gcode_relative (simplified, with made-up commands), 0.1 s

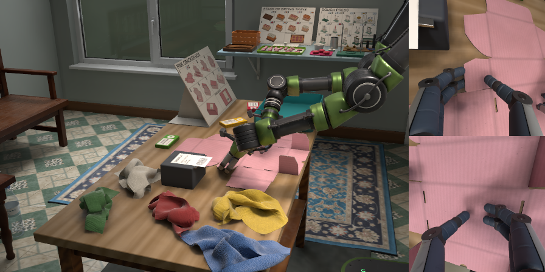R 551 -71 802, 17 22 -96, 1 -97 -23, 24, tips 0 -22 145, 12 21 147, -12 18 144. L 650 94 808, 47 -38 -80, -31 -92 25, 31, tips 0 22 145, 12 -29 148, -12 -23 147. Base. Camera 410 1473 1466, 21 -91 -37, -98 -22 -2

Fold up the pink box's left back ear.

T1 G91 G1 X-0.2 Y0.0 Z-0.4 A0.0 B0.0 C0.0 S40.8
T2 G91 G1 X-0.8 Y-3.9 Z4.7 A-0.3 B0.0 C-0.2 S18.5
T2 M100 (index) 0.0 2.4 -0.8
